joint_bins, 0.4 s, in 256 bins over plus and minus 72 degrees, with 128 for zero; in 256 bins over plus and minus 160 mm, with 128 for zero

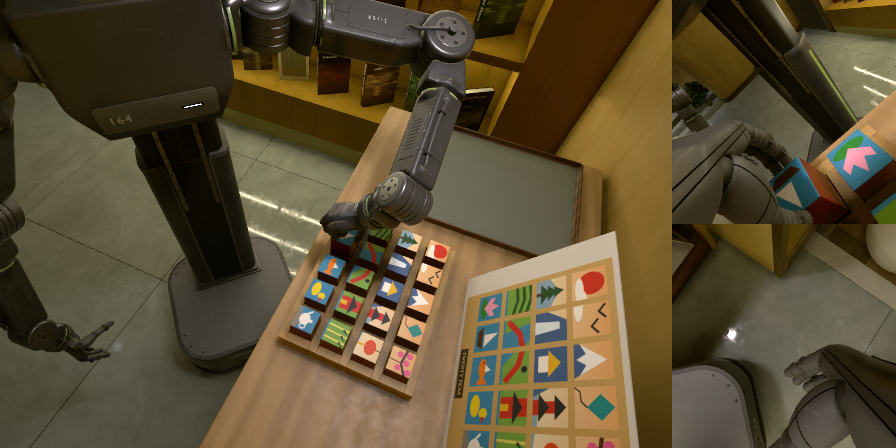R joints 5 33 -58 31 106 -33 13, 179 -331 549, -40 68 -61, 43 -45 -78, 81, tips 13 -10 103, 18 89 104, 3 90 105, -11 90 102, -24 88 86. L joints 72 71 -96 111 113 -76 -104, 331 265 949, 0 0 -100, 72 70 0, 39, tips 12 -13 104, 20 -64 105, 6 -64 105, -8 -35 47, -18 -35 43. Torso joints 813. Base. Camera 732 49 1608, -53 26 -81, 38 92 4

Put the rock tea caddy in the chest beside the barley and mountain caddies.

128 128 128 128 128 128 128 255 128 128 128 128 128 128 128 128 128 128 128 128 128 128 128 126 127 127 126 127 130 127 77 128 128 128 128 128 128 128 128 128 128 128 128 128 128 128 128 128 128 128
